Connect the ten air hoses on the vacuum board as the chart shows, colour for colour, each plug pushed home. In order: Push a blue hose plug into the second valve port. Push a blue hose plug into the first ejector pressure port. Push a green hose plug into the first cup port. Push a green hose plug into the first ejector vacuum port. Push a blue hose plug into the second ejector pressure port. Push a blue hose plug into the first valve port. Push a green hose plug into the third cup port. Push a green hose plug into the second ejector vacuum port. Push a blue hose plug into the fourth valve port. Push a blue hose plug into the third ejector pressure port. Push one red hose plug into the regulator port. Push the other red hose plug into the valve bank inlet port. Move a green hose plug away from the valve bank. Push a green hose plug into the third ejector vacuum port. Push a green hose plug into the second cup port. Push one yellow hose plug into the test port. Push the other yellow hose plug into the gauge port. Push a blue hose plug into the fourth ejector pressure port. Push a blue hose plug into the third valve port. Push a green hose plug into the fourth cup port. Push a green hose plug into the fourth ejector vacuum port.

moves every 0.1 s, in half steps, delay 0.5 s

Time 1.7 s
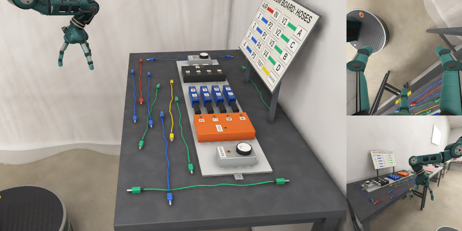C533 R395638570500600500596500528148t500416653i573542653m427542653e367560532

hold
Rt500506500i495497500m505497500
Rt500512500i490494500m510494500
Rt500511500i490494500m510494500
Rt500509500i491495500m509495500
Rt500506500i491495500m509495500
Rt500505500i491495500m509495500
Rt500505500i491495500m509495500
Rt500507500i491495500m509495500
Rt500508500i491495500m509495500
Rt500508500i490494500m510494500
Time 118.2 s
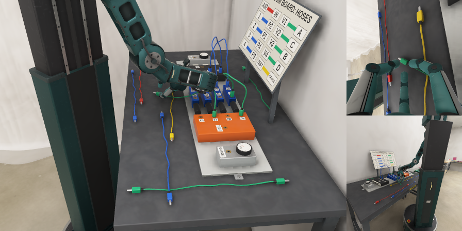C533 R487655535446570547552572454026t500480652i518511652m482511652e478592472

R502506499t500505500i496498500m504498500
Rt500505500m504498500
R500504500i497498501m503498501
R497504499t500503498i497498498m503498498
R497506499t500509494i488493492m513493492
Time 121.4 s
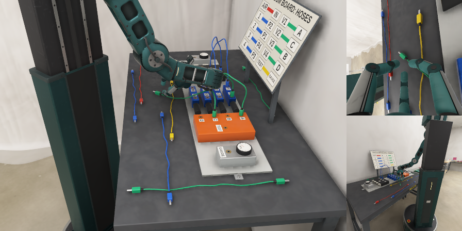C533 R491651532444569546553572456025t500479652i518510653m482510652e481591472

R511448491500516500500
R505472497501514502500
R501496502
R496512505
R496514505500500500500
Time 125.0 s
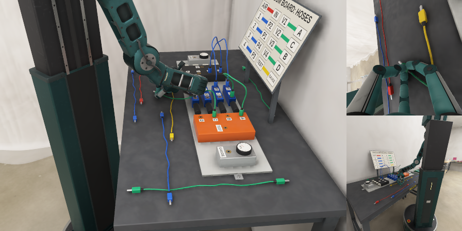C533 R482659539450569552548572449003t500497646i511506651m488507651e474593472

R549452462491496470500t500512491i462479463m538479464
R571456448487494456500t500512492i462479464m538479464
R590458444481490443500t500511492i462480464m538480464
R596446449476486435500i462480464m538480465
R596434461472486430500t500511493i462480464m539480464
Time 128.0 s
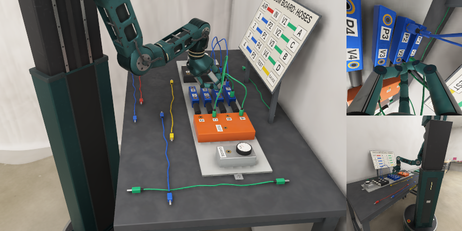C533 R540643516561579499579440486002t500499646i511506651m488507651e469595472

R506522499i462485467m538485467
R506524499t500502500i460483463m539484465
R506526499t500514490i465480469m535480470
R507528500
hold
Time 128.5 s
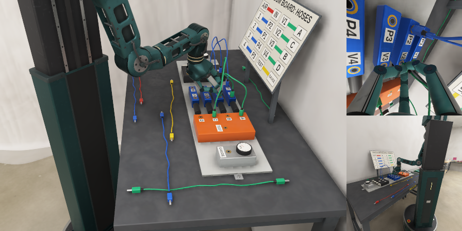C533 R540646516562579501578439486002t500499646i511506651m488507651e468595471

Rt500515490i464479467m536479468
Rt500515489i463479466m537479467
Ri463479465m537479466
hold
R507516500t500511492i470483476m530483477
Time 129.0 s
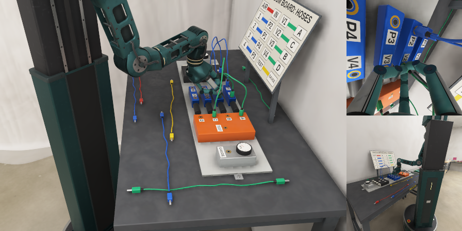C533 R540648516562578501578438486001t500500645i511506651m488507651e468595471

R504508500501500502500t500504498i489493494m511493494
R502498499500500500500t500499500i500500501m500500501
R500496500t500498500i501500500m499500500
R500494500500500500500t500499500i499499499m501499499
R500492500t500499500i499500499m501500499
R500488500t500497501i502501499m498501499
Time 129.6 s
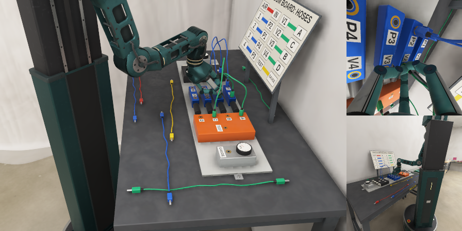C533 R540648516562578501577438486002t500500644i511506651m488507651e468595471

R496480500t500496501i503502499m497502499
R491474501t500498500i501501499m499501499
R478466499t500492503i503502500m498501500
R463458497501498497500t500489505i503502501m499501501
R437462486504494491500t500487506
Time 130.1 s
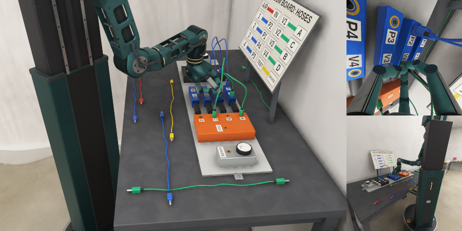C533 R540647516562578501577438486005t500499644i513507652m486508652e467595470

R415468471506492487500t500491504
R408468447510494489500t500494502
R413466429511496491500t500497501
R424472425510498494500t500498501
R436480432508498495500
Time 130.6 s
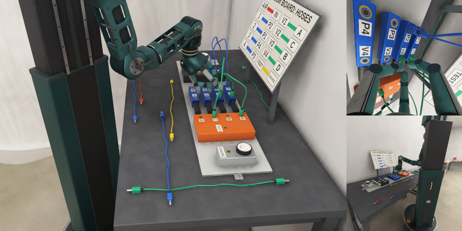C533 R534638516564577502577437487018t500488649i517510652m483510652e464596469

R451486448504498495500
R463490464502498496500
R481496481
hold
hold
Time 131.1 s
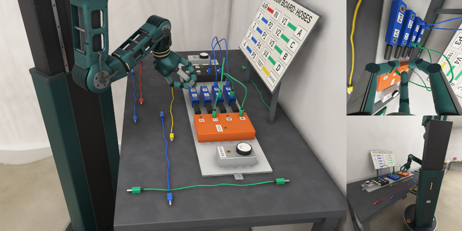C533 R512630500570571512572432484024t500480652i517510652m482510652e442597448

R501500502m499500500
B500500501
B497500505
B492500514
B486500522
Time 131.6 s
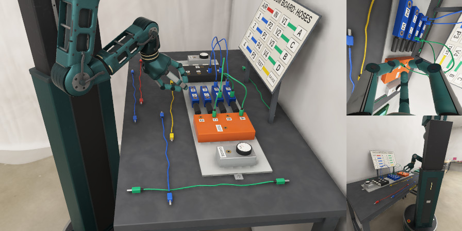C533 R505628493571569514570431484024t500479652i517510652m482510652e431593438

B481500529
B476499536
B471499543
R498500501 B466499549
B463499556
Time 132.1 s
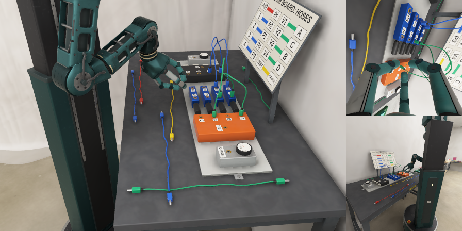C533 R503628497570569517571431486025t500479652i517510652m482511652e431593439

B460499564
B458498569
B456498574
B455498577
B455498578
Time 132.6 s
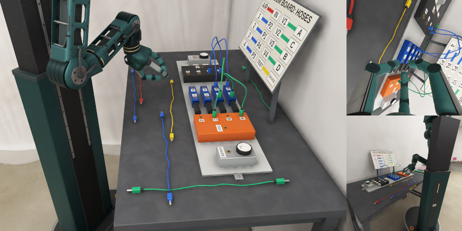C533 R484628518566569529572431500025t500479652i517510652m482511652e425593447

B456498578
R500500500500498500500 B457498577
R500500500 B459498575
B461498571
B464498565
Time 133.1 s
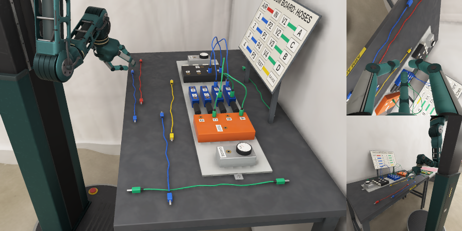C533 R449628542555569546569431520025t500479652i517510652m482511652e413593457

B468499558
B472499550
R503500498 B477499542
B482500533
B488500523
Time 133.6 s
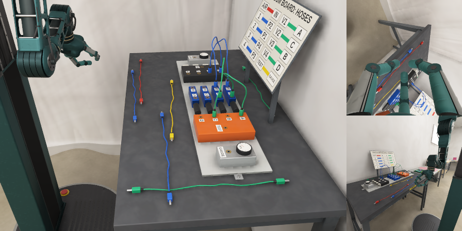C533 R409628555540569560561431539025t500479652i517510652m482511652e398593463

B494500514
R504500500500502500500 B499500509
B504500511
R503500501 B509500521
R501500502 B514500532
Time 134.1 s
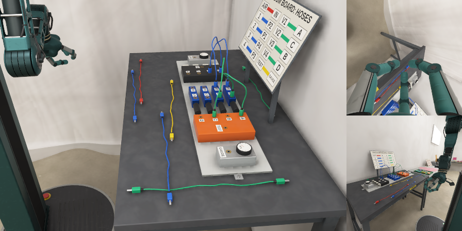C533 R386628557530569566554431548025t500479652i517510652m482511652e388593464

B518501542
B522501550
B525501557
B528502564
B531502572
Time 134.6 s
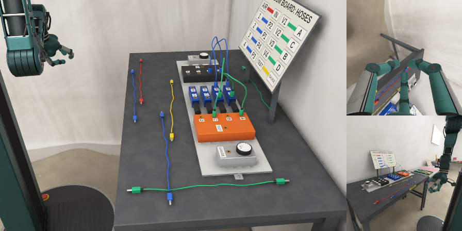C533 R384628558528569567552431550025t500479652i517510652m482511652e389593465

R498500501500498500500 B534503577
B535503580
B537503583
B538503583
B538504584
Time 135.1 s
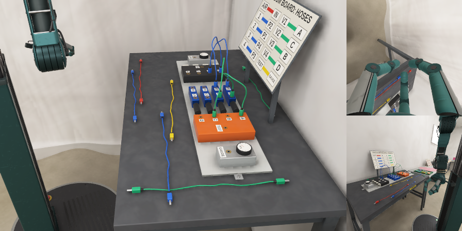C533 R381628565514569571541431559025t500479652i517510652m482511652e404593475

B537504583
B535503578
B534503574
B532503570
B530503565
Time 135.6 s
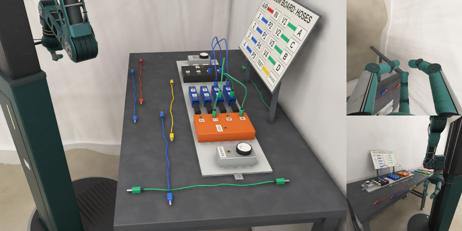C533 R375628575492569572521431569025t500479652i517510652m482511652e423593494

B526502556
R500500500 B523502548
B519502540
B515501531
B510501521
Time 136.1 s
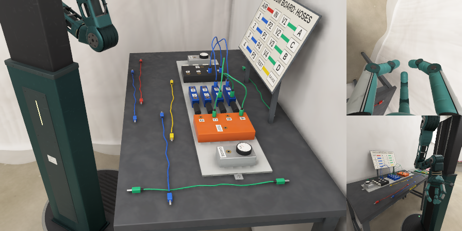C533 R367628581472569567501431572025t500479652i517510652m482511652e435593518

B505501513
R502500499500502500500
hold
hold
hold
